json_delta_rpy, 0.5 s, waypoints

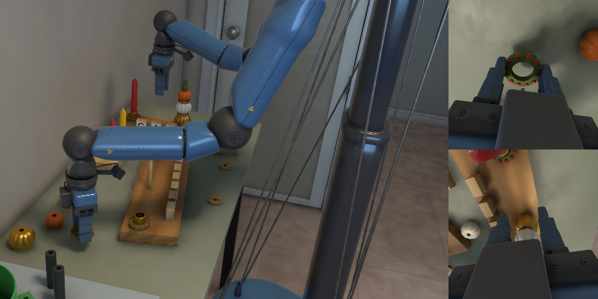R 513 -292 152, 0 0 -100, 0 -100 0, 41. L 494 375 48, 0 0 -100, 60 -80 0, 48. Base. Camera 61 1308 803, 12 -88 -46, -98 -19 11

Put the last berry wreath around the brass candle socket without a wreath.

{"right": {"position": {"x": 0.0, "y": -0.3, "z": -0.1}}, "left": {"position": {"x": -8.9, "y": -183.9, "z": 29.3}, "rotation": {"roll": -0.6, "pitch": 3.3, "yaw": -1.9}, "grip": 0.46}, "base": {"forward": 0.2, "left": 0.0, "turn_left": 0.0}}
